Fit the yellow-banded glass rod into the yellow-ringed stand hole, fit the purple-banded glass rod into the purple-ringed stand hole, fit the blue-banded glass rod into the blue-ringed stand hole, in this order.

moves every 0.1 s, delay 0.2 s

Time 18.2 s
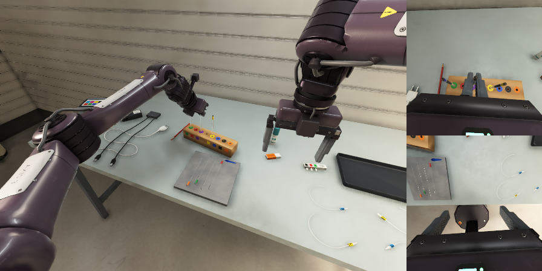C539 R550579327500600500595500469110e578503256 L497605417537575554583500444005e426562320

L501522498
L500514498
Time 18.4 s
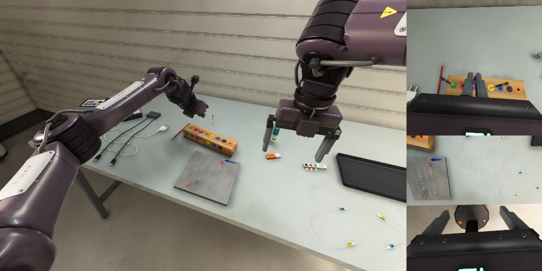C539 R550579327500600500595500469110e578503256 L497609418537576554583500444005e426562321

L500506498
hold
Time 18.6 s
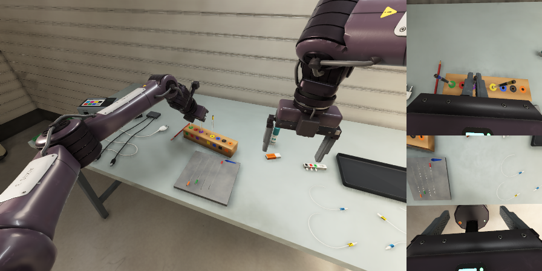C539 R550579327500600500595500469110e578503256 L497614417537576554583500444005e426565320

hold
hold
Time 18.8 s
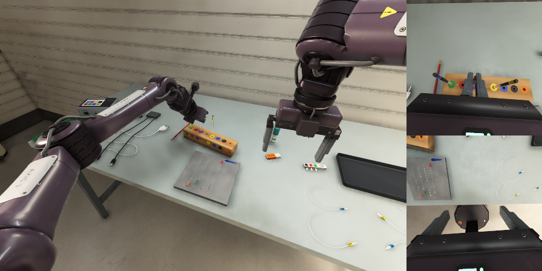C539 R550579327500600500595500469110e578503256 L497614418537575555583500444005e425566320

L501501498499500501512
hold
L500501498
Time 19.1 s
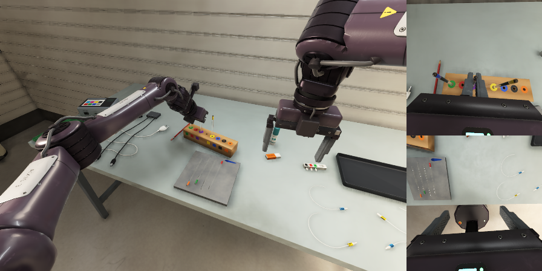C539 R550579328500600500595500469110e578503256 L497614418537575555583500444005e425566320

L500501498500500500500
hold
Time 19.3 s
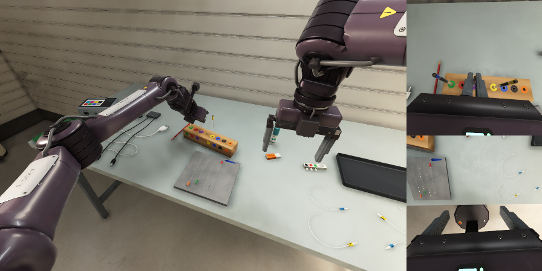C539 R550579328500600500595500469110e578503256 L497614418537575554583500444005e426566320

hold
L497495494
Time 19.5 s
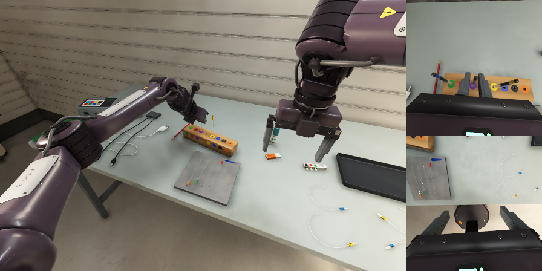C539 R550579327500600500595500469110e578503256 L497615417537576554583500444017e426566320

L492490486
L489487481500499500500
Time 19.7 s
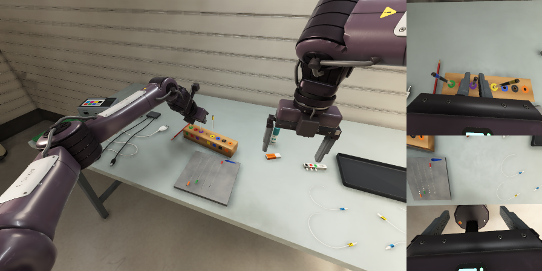C539 R550579327500600500595500469110e578503256 L497615417537575554583500444017e426566320

L487486480500497500500
L481487486500494500500
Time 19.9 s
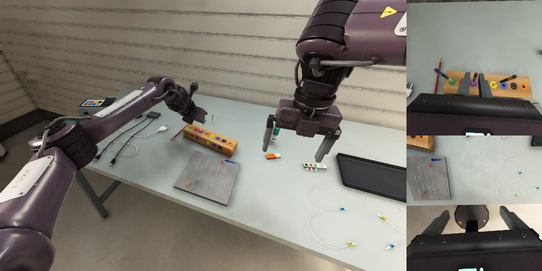C539 R550579327500600500595500469110e578503256 L495613415537576554583500444017e422566319

L473489497500492500500e486493495
L471493507500493500500e494494498
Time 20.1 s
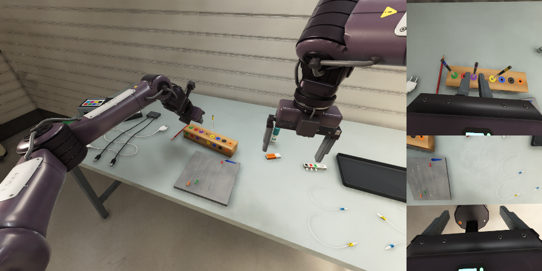C539 R550579327500600500595500469110e579503256 L492610411536575555584500446017e417566317

L476496514500494500500e502498501
L485500512500496500500e504499502
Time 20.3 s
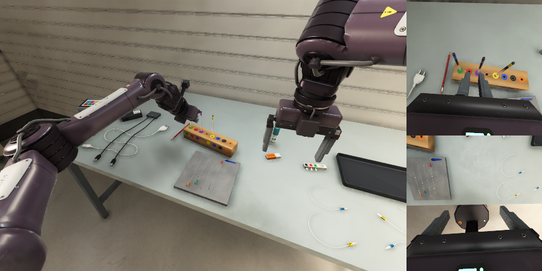C539 R550579327500600500595500469110e578503256 L486608410532575557587500451017e413565316

L495500505
hold
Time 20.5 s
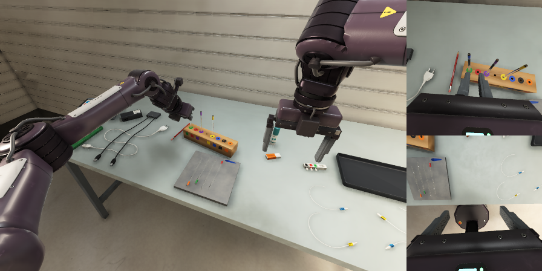C539 R550579328500600500595500469110e579503256 L480607414529575559589500455017e412564316

hold
hold
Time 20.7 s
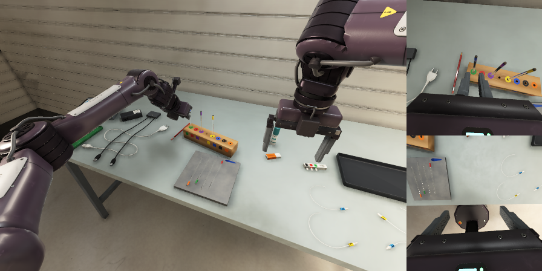C539 R550579327500600500595500469110e579503256 L479607415529575559590500456017e413564316

hold
L504503506
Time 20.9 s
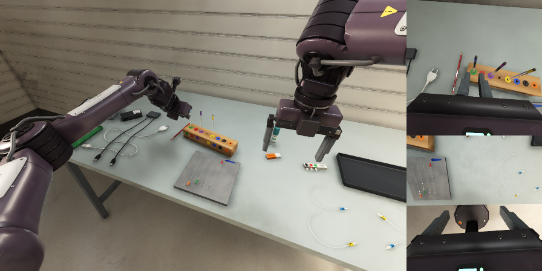C539 R550579327500600500595500469110e578503256 L479607415529575559590500456017e412564316

L508508513
L510511518
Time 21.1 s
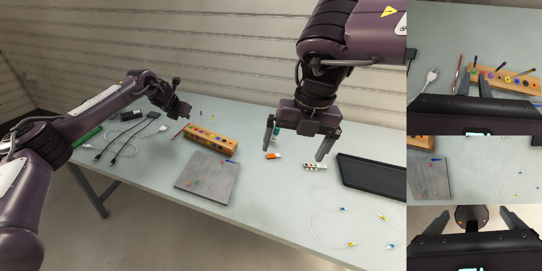C539 R550579327500600500595500469110e579503256 L479607415529575559590500456017e412564316

L511511520
L509509515
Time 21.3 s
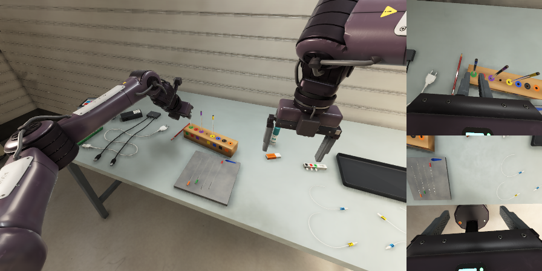C539 R550579328500600500595500469110e579503256 L480609418529575559590500456017e416564317

L505505509
L502501503
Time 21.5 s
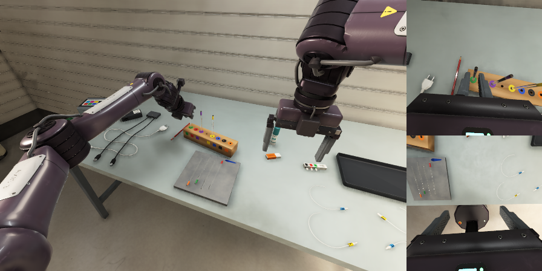C539 R550579327500600500595500469110e578503256 L483612423529575559590500456017e422564319

hold
hold
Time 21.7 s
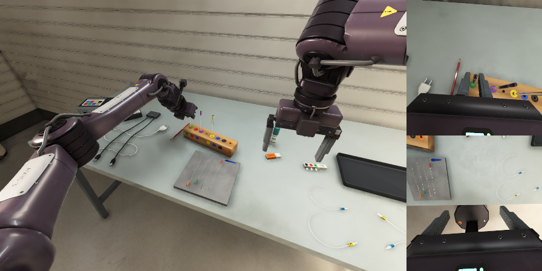C539 R550579327500600500595500469110e578503256 L484614426529575559590500456017e425564320

L500499498500500500489
hold
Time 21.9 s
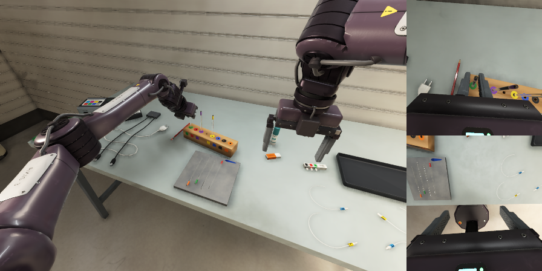C539 R550579327500600500595500469110e578503256 L484614426529575559590500456017e426564320

L501499498
hold
hold
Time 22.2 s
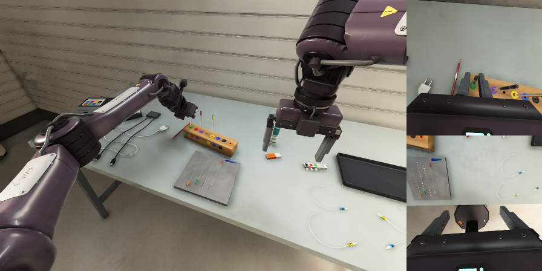C539 R550579327500600500595500469110e578503256 L484614426529575559590500456017e426564320

hold
hold
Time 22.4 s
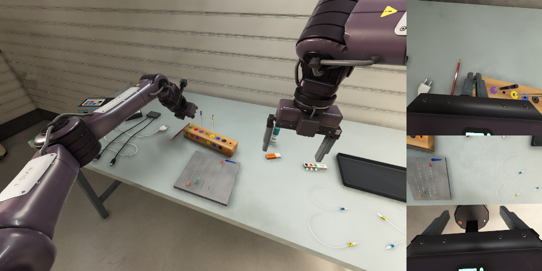C539 R550579327500600500595500469110e578503256 L484614426529575559590500456006e426564320

L500499498500500500497
hold
hold
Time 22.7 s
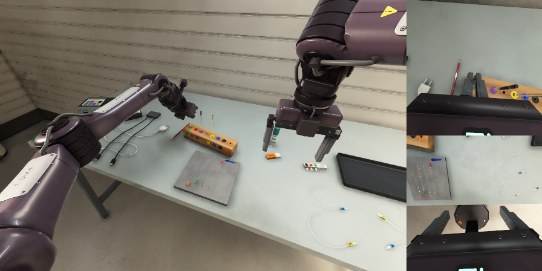C539 R550579327500600500595500469110e578503256 L484614426529575559590500456006e426564320

L501491499500500500507
L501482499
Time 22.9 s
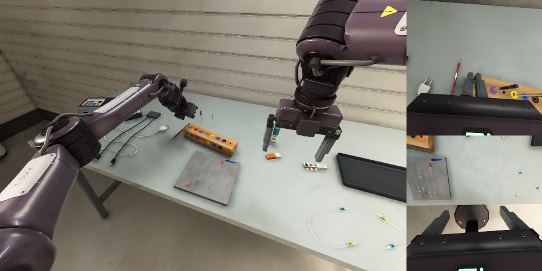C539 R550579327500600500595500469110e578503256 L484614426529575559590500456005e426564320

L501474498
L500471497
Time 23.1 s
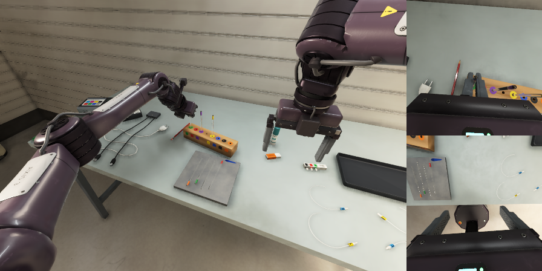C539 R550579327500600500595500469110e578503256 L484611426529575559590500456005e426564320

L500472498
L500477498
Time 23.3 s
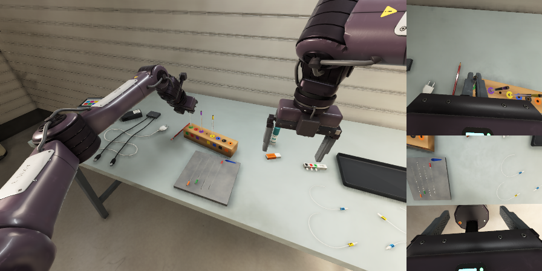C539 R550579327500600500595500469110e578503256 L484606426529575559590500456005e426562320

L501487498
L501495498
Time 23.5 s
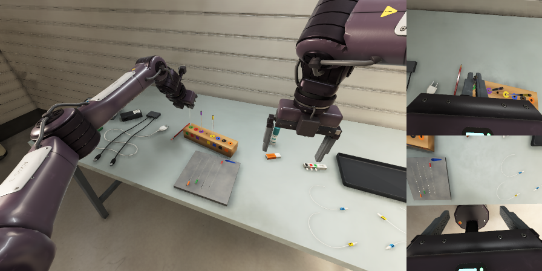C539 R550579327500600500595500469110e578503256 L484600426529575559590500456006e427559321

hold
hold
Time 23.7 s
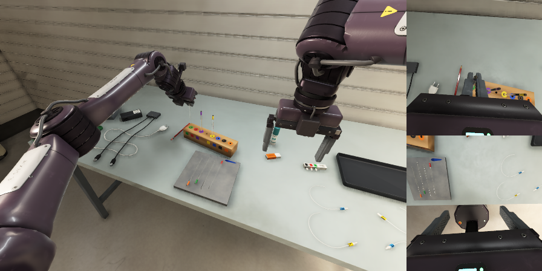C539 R550579327500600500595500469110e578503256 L484598426529575559590500456006e427557321

L498497488
L498495476500502500500
L505495468500503500500e479503494
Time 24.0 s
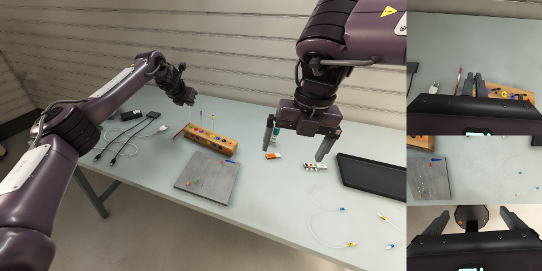C539 R550579327500600500595500469110e578503256 L484598426529575559590500456006e427557321

L517495465500503500500
L529498467500504500500
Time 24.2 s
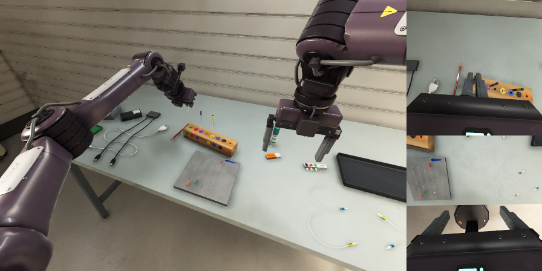C539 R550579327500600500595500469110e578503256 L483597421529575559589500455006e422559319

L536500472500504500500
L538500475500504500500
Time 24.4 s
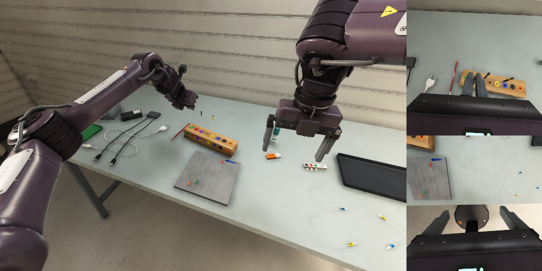C539 R550579327500600500595500469110e579503256 L487596414531575558588500453006e418559318

L538500478500504500500
L539501488500504500500
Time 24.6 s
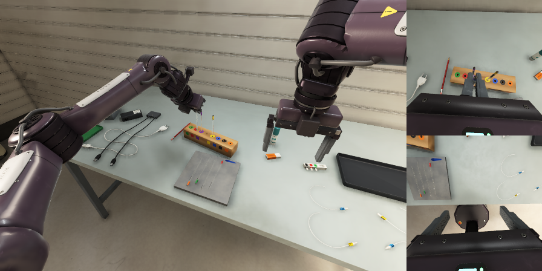C539 R550579327500600500595500469110e579503256 L494597408533575557587500451006e419560318

L539503499500504500500
L528503506
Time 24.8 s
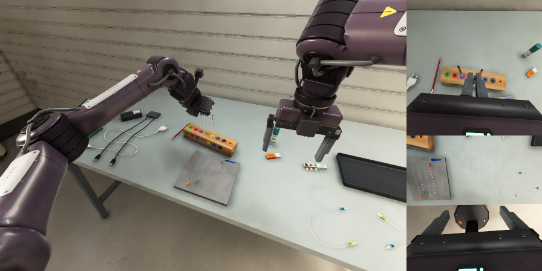C539 R550579327500600500595500469110e578503256 L502597403534575556585500448006e421561319

L516502507501501500500e517496504
L507499504501501500500
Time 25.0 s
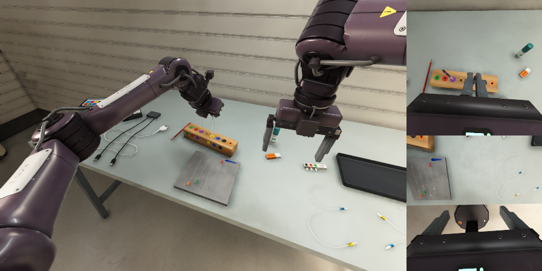C539 R550579328500600500595500469110e578503256 L511598403536575555584500445006e428561321

hold
hold
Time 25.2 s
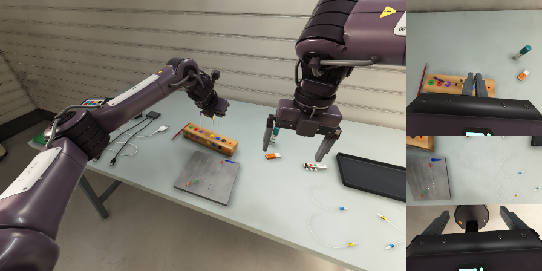C539 R550579327500600500595500469110e578503256 L515598405536575555583500445006e431560322

hold
L500509498
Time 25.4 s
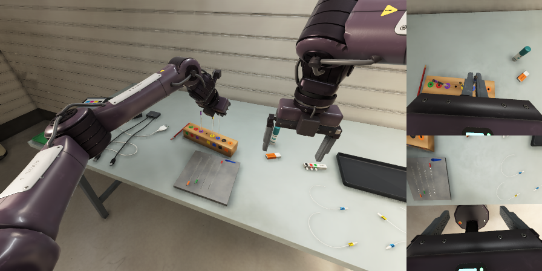C539 R550579327500600500595500469110e578503256 L516598405537575555583500444006e432559322

L501517497
L501517498
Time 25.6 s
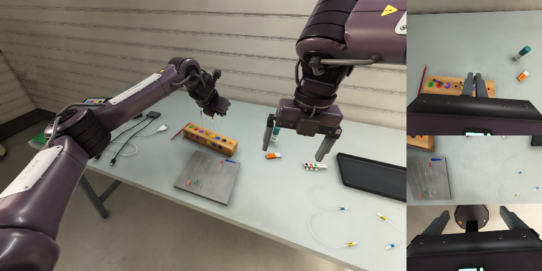C539 R550579327500600500595500469110e578503256 L516598405537575555583500444006e432559322

L500510498
L500505498
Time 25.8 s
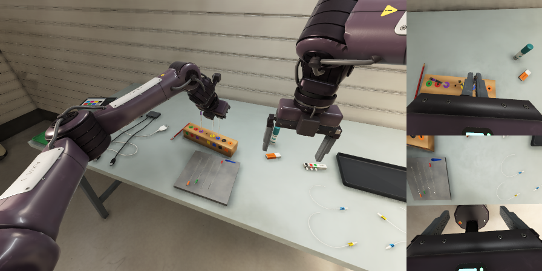C539 R550579327500600500595500469110e578503256 L516602405536575555583500444006e431561322

hold
hold
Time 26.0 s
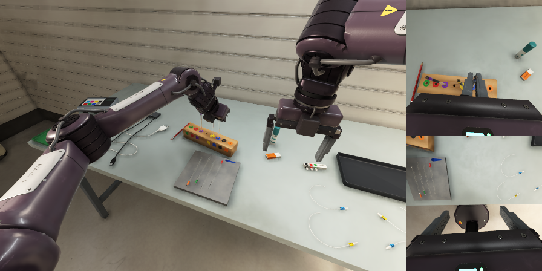C539 R550579327500600500595500469110e578503256 L516605405537575555583500444006e431563321

hold
L500510499
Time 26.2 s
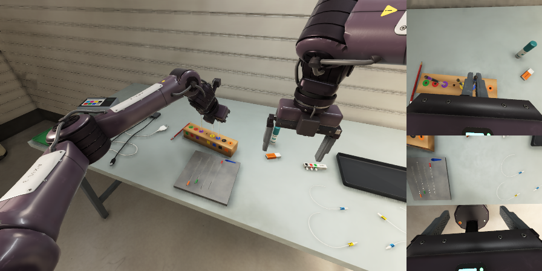C539 R550579327500600500595500469110e578503256 L516605405537575555583500444006e431563322

L500521499
L500522499
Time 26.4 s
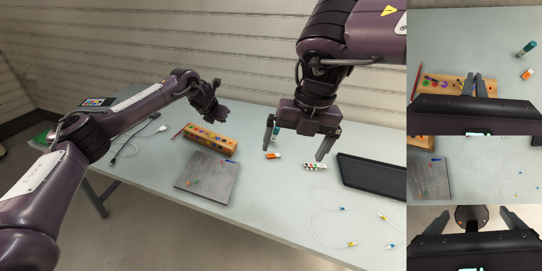C539 R550579327500600500595500469110e578503256 L516605405537575555583500444006e431563322

L499515498
L499506498
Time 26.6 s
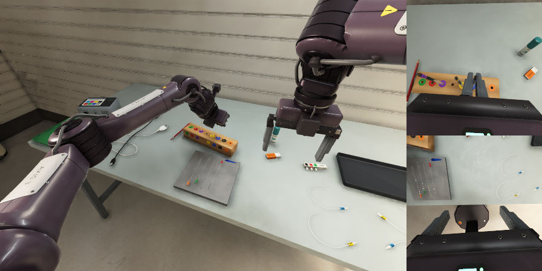C539 R550579327500600500595500469110e578503256 L516611405536575555583500444006e431565321

L500501498
hold
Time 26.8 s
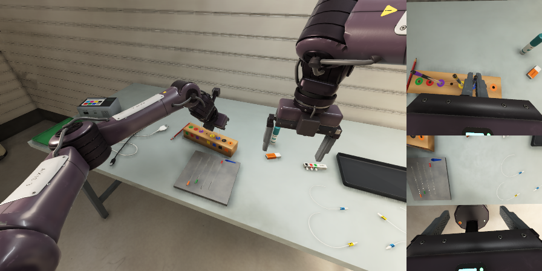C539 R550579327500600500595500469110e578503256 L516614405537575555583500444006e430567321

hold
L500501499499500500512
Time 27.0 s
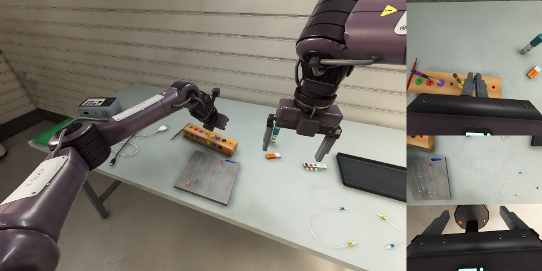C539 R550579327500600500595500469110e578503256 L516614405537575555583500444006e430567321

hold
hold
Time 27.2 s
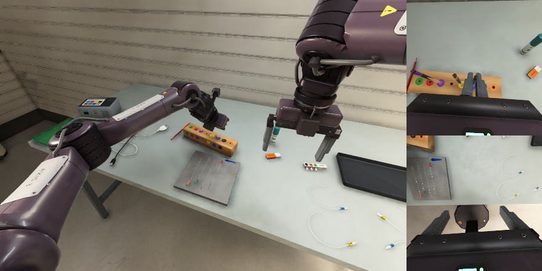C539 R550579328500600500595500469110e578503256 L516614405537575555583500444006e430567321

hold
L500498497
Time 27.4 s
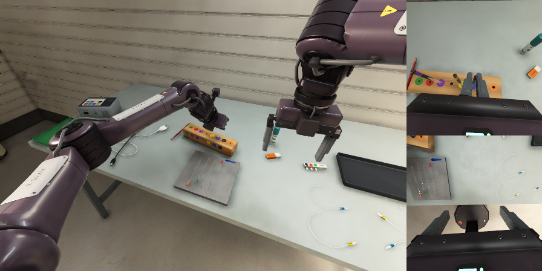C539 R550579328500600500595500469110e578503256 L516614405537575555583500444015e430567321

L495493491
L490488484
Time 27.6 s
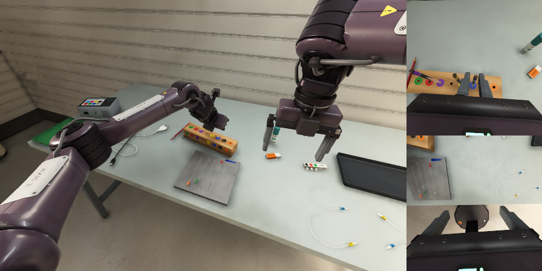C539 R550579327500600500595500469110e578503256 L516614405537575555583500444018e430567321

L485484476
L482482471e474495493
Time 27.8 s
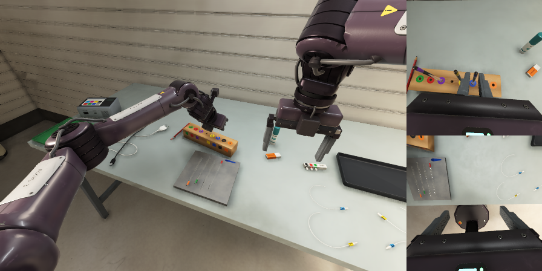C539 R550579327500600500595500469110e578503256 L514613402537575555583500444018e428567320

L481480469e474493492
L482480470e477494492
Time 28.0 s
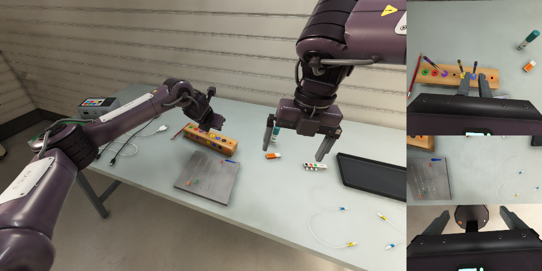C539 R550579327500600500595500469110e578503256 L510609397537575555583500444018e423567319

L485483475
L489487481
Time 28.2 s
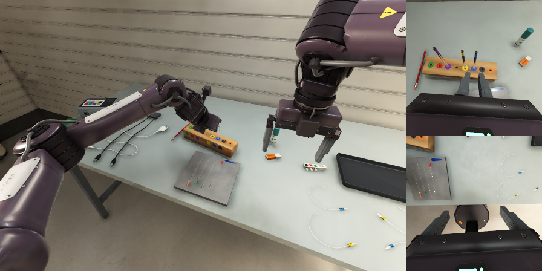C539 R550580327500600500595500469110e579503256 L506605390537575555583500444018e417566317

L494493489
hold
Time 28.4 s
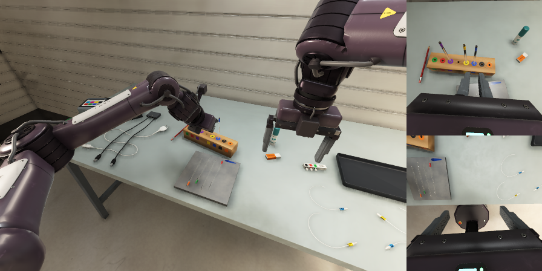C539 R550580328500600500595500469110e579503256 L503602386537575555583500444018e413565316

hold
hold
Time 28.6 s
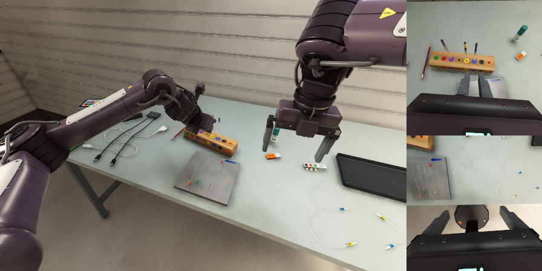C539 R550580328500600500595500469110e579503256 L502601384537575555583500444018e411564315

hold
hold
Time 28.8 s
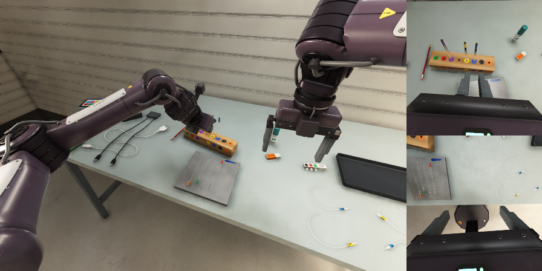C539 R550580328500600500595500469110e578503256 L502601384537575555583500444018e411564315

hold
hold
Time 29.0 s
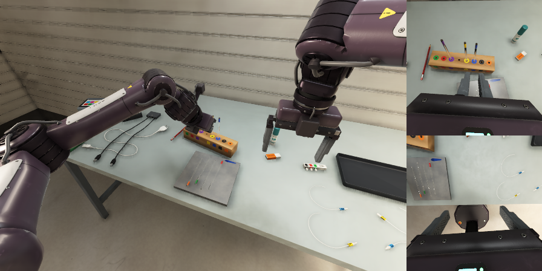C539 R550580328500600500595500469110e578503256 L502601384537575555583500444018e411564315

hold
hold
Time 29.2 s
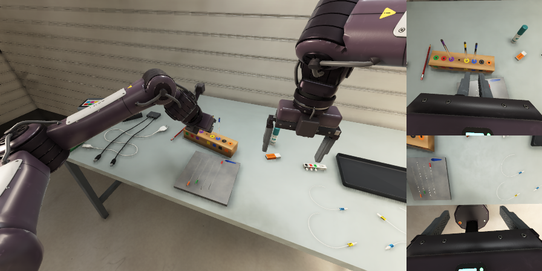C539 R550580328500600500595500469110e579503256 L502601384537575555583500444018e411564315

hold
hold
